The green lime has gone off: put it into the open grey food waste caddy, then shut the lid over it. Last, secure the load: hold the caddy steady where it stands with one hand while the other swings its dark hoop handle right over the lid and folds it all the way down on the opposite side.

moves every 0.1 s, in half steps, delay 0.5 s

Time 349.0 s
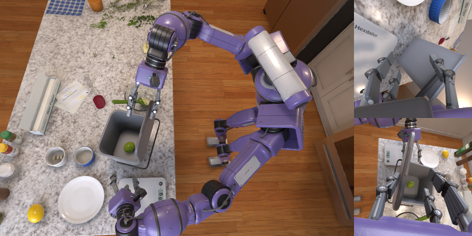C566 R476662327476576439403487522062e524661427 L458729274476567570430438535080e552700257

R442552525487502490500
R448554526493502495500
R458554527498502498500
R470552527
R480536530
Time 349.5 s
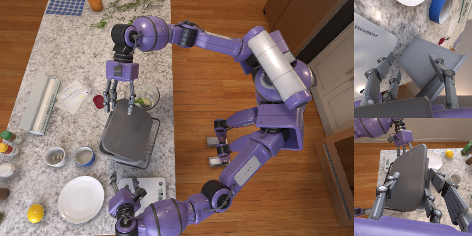C566 R456673334492566425403512522062e522672424 L458729274476567570430438535080e552700257

R491516527502500502462
R503506504507500505500
R513504477513500508500
R518504452517500508500
R522510438519500510500
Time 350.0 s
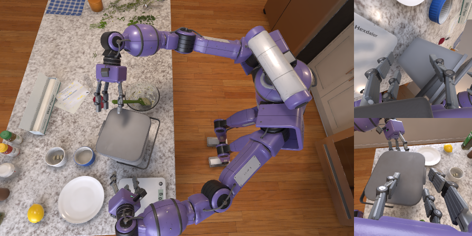C566 R446686340493563423404516522062e521677423 L458729274476567570430438535080e552700257

R522512434519500510500
R520512438519500510500
R517514444517498510500
R516518454513498508500
R509524473507500505500
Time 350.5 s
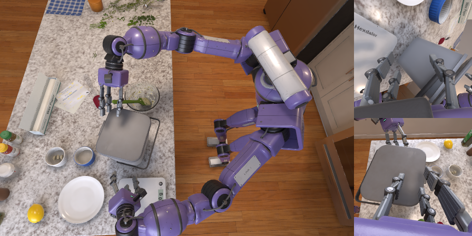C566 R449689334488572431403506523023e521676421 L458729274476567570430438535080e552700257

R503526490504500502500
R500524500
R500516500
R500516500
R500516500
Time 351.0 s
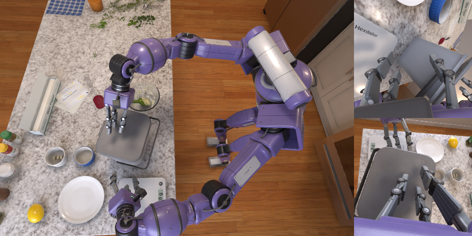C566 R454693320483579441403495522024e521673412 L458729274476567570430438535080e552700257

hold
hold
R500500500 L496502503
R504486500500500500511 L493506509
R514474504503502504500 L490510517
